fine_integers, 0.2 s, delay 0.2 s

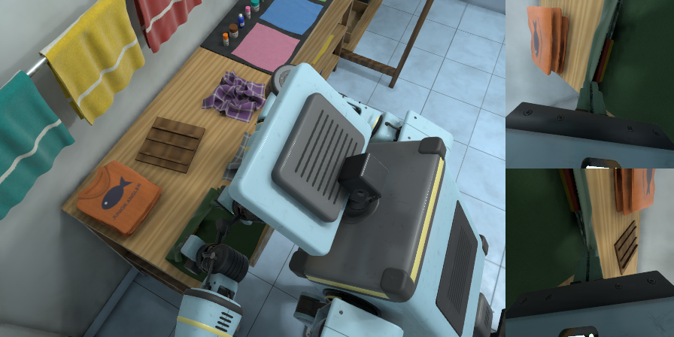R 497 39 842, 72 -8 -69, 69 -4 72, 2. L 518 190 844, 73 -8 -68, -68 6 -73, 2. Base. Camera 217 372 1811, 21 -43 -88, -91 -41 -2
49680,3874,84189,17909,16644,6862,196,51759,18993,84384,-16700,18366,-8106,208,0,0,0

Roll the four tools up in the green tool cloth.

49259,3873,83866,17746,16472,7068,25,51438,19099,84160,-16570,18179,-8377,0,-13,3,1
